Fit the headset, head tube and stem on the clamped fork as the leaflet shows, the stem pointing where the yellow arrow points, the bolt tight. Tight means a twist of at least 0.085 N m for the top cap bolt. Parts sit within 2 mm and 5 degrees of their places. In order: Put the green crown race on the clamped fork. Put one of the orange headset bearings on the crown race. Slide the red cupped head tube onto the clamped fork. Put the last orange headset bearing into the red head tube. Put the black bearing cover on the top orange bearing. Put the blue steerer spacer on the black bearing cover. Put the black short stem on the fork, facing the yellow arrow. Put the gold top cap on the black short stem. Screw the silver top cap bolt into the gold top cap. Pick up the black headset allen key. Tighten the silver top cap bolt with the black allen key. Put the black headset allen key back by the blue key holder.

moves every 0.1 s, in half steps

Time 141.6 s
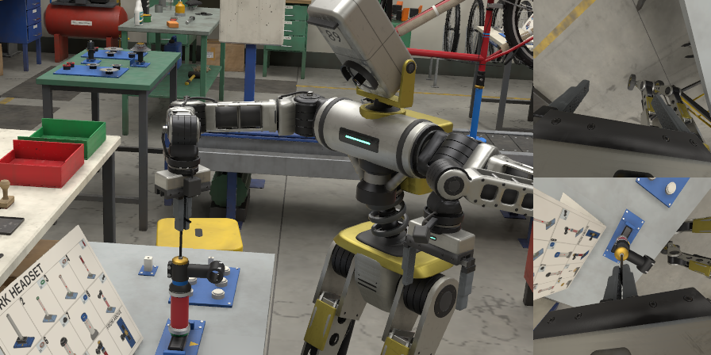C518 R463658648499600501579500562005e458615718 L583655573500600500435500576110e652615587

R497504498500536500500
R497504498500560500500
R498504499500586500500
R498500499499598502500e500496504
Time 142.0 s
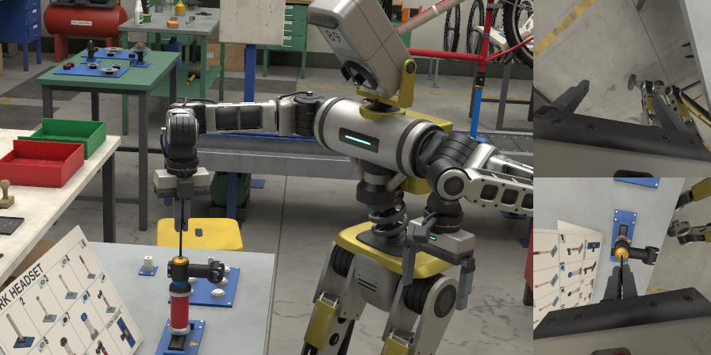C518 R463659647500600501597500523005e459616718 L583655573500600500435500576110e652615587

R497500501499600502500
R497500501500600500500
R497500501500594500500
R497500501500560500500
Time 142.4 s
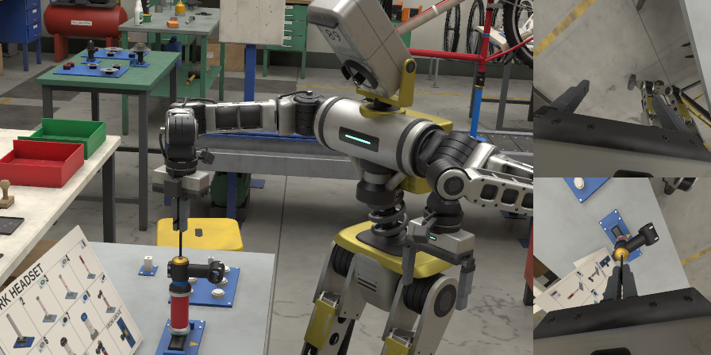C518 R462659648500600501589500454005e458616718 L583655573500600500435500576110e652615587

hold
hold
hold
hold
R498500499500542500500
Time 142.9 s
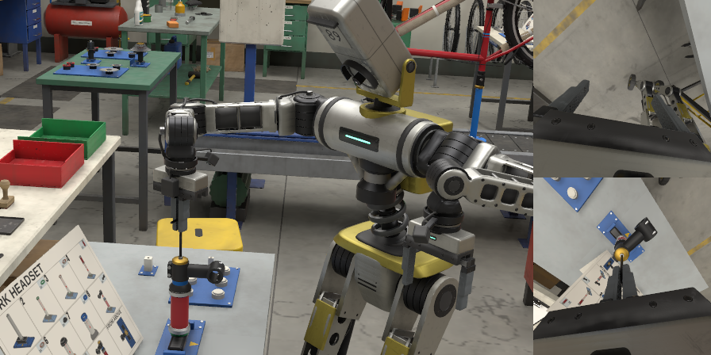C518 R462659648500600500584500446005e458616718 L583655574500600500435500576110e652615587

R497500501500576500500e499494502
R499500502500558500500
R500500500500522500500
hold
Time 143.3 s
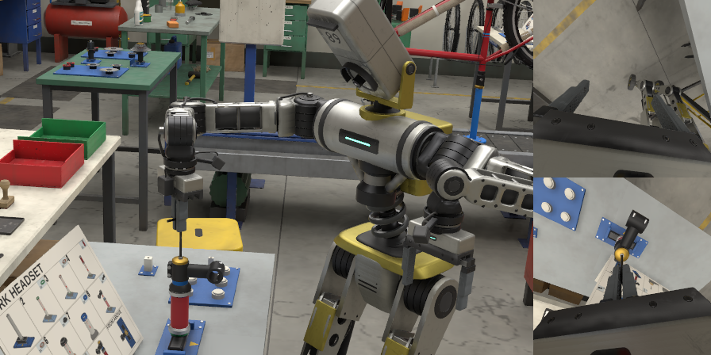C518 R462659648500600501559500419005e458616719 L583655573500600500435500576110e652616587

R500500500500502500500
hold
hold
R500500500500542500500
R499500502500576500500
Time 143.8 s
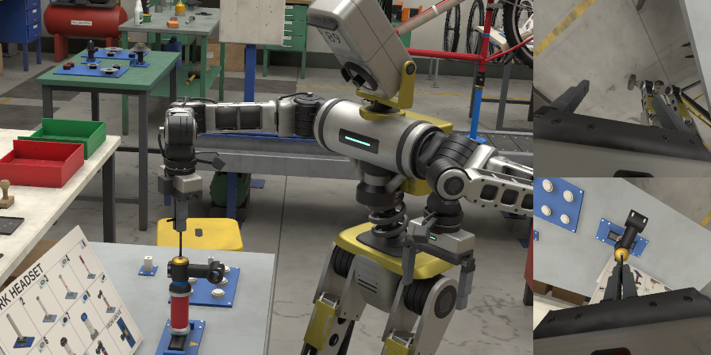C518 R462659648500600501550500413005e458616719 L583655573500600500435500576110e652616587

R499500502500558500500
R500500500500524500500
hold
hold
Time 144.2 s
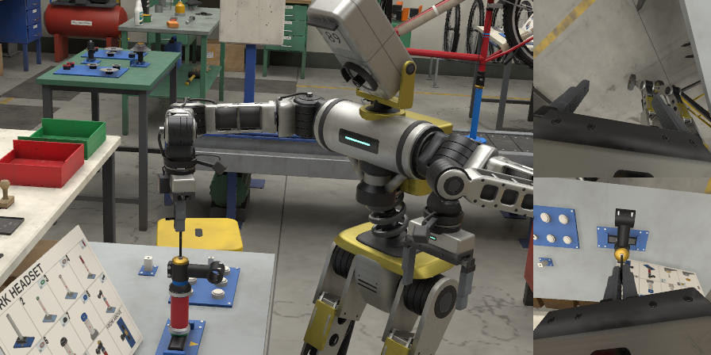C518 R462659648500600500525500403005e458616719 L583655574500600500435500576110e652616587

R499500502500540500500
R499500502500576500500
R499500502498560499500
hold
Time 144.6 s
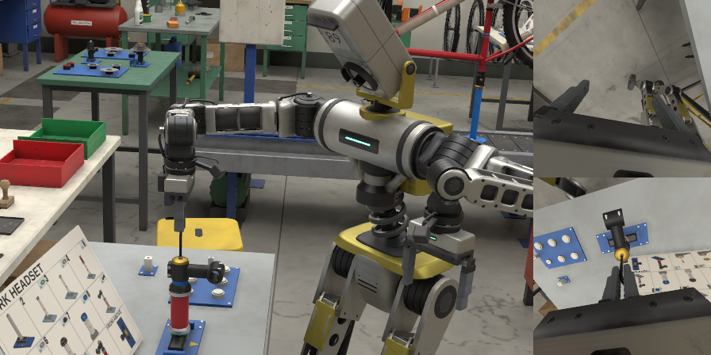C518 R462659648500600501492501400008e458617719 L583655573500600500435500576110e652616587

R497500501497506501497
hold
hold
hold
